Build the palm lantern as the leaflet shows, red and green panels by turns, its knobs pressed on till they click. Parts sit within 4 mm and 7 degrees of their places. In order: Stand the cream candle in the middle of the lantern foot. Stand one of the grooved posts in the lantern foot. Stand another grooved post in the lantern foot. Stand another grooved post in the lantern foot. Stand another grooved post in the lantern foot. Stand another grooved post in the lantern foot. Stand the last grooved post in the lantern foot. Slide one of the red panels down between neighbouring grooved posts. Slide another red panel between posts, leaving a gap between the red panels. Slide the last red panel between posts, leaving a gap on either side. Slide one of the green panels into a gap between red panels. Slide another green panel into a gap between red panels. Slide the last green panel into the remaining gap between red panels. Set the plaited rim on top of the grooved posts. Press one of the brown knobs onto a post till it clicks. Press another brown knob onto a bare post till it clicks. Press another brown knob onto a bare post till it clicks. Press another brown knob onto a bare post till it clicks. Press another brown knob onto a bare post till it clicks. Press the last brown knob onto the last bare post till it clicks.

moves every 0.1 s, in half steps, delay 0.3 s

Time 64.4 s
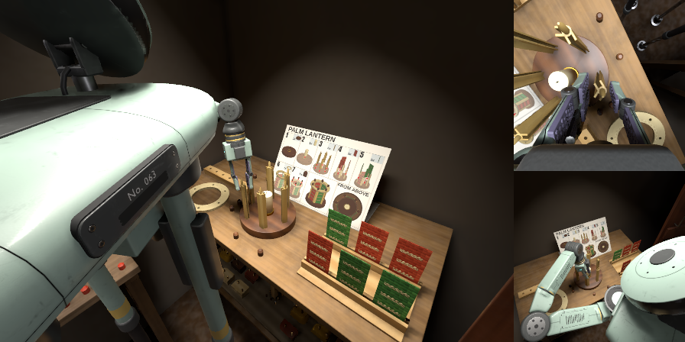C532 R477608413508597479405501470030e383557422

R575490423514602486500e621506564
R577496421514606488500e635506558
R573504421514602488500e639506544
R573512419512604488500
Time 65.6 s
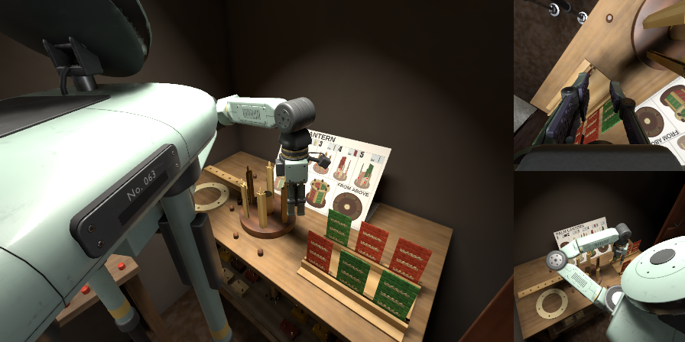C532 R519603368501600496520504598030e465560437

R520526480502528498500
R508508494500508498500
hold
hold
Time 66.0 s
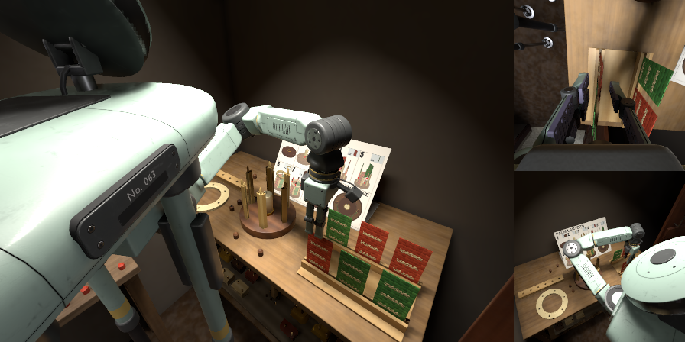C532 R530610357499600500566500575030e481564431

R500518502500500500492
R500536504
R500550504
R498554502
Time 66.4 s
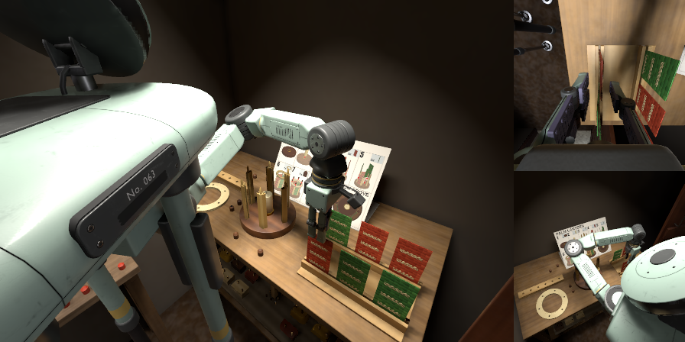C532 R530610357500600500567500575030e481564431

R500550500
R500540500
R500524500
hold
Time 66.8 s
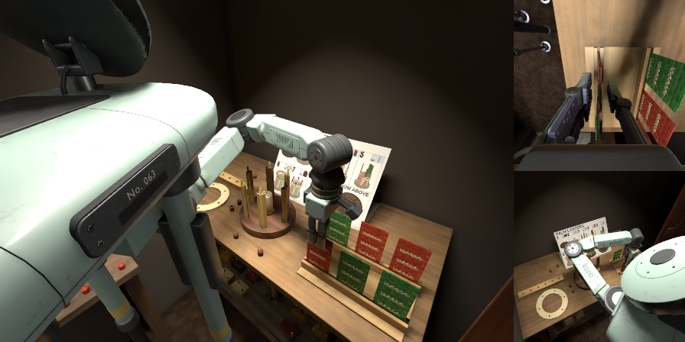C532 R530620357500600500567500574022e481569432

hold
hold
R500500500500500500478
hold
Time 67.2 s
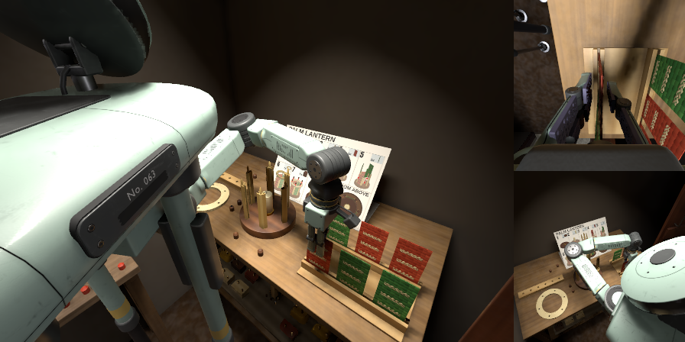C532 R530624357500600500567500575022e481570432

hold
hold
hold
hold
hold
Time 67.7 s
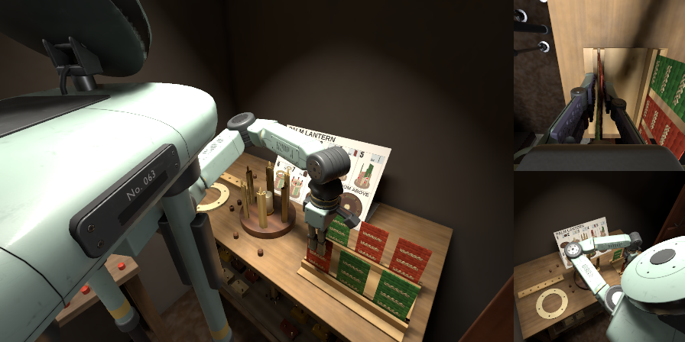C532 R530624357500600500567500575008e481570432

hold
hold
hold
R500470500
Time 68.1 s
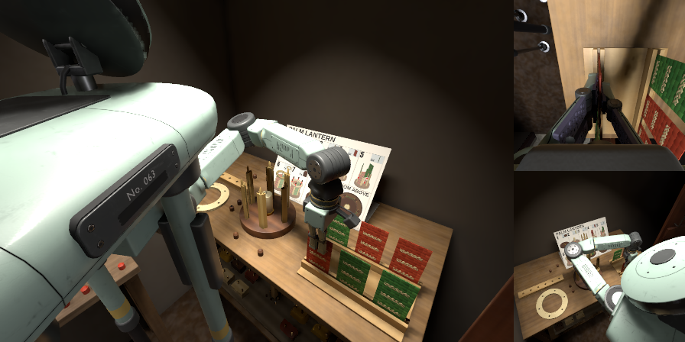C532 R530624357500600500567500575003e481570432

R498440502
R492416508e488468498
R482406518e478468502
R467412535
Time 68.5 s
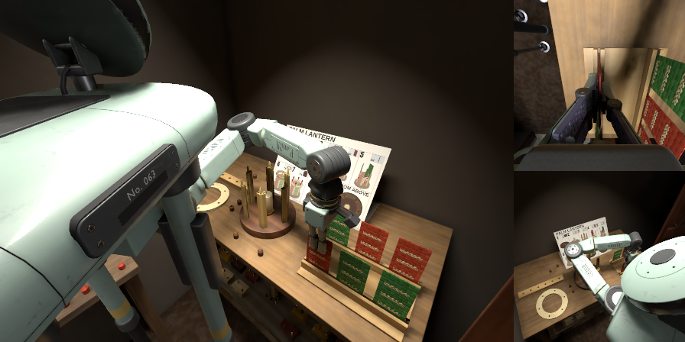C532 R530623357500600500567500574003e481569432

R451422551
R441430561e412468527
R439430565e402458521
R439432565e404468519
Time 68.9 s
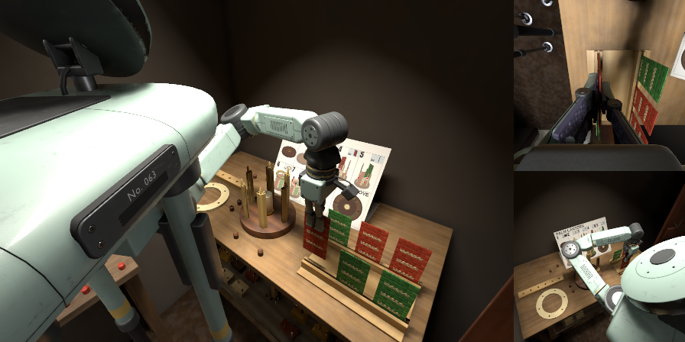C532 R525603362500600500567500574003e472562435

R441434563e414482515
R439434565e402472507
R439434565e404474501
R435434567e400474496
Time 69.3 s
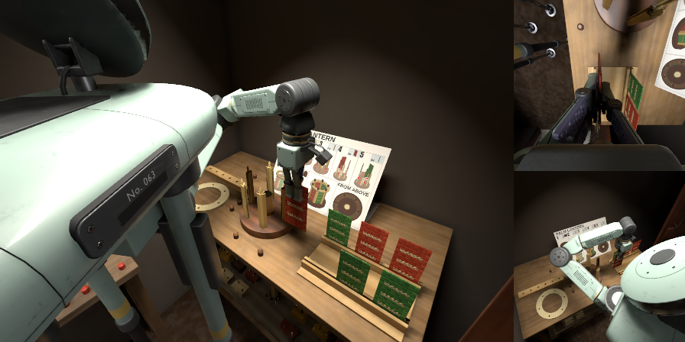C532 R513588375501600500567500574003e453556439

R437442567e400476490
R435450569e392474482
R435462567e392478476
R441476561e404488475
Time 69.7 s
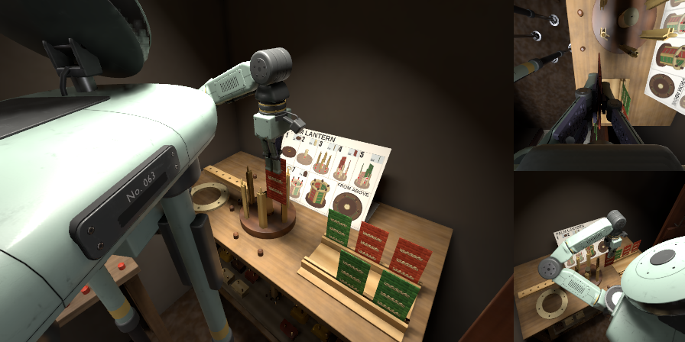C532 R500575389501600500567500574003e432551438

R453492551e430502485
R469520534e440504485
R480544522e450508489
R490558508e468518496
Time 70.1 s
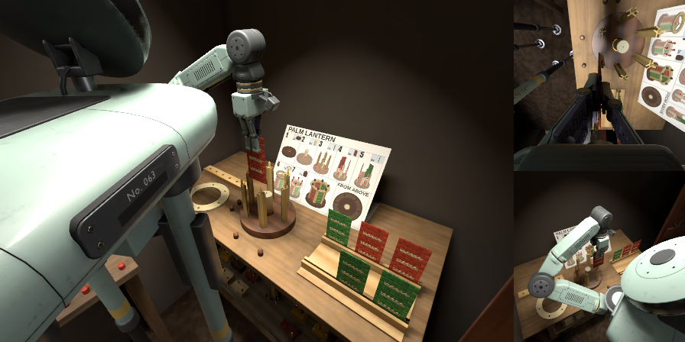C532 R488568401500600500567500574003e413549434

R498554502
R500536500
hold
hold
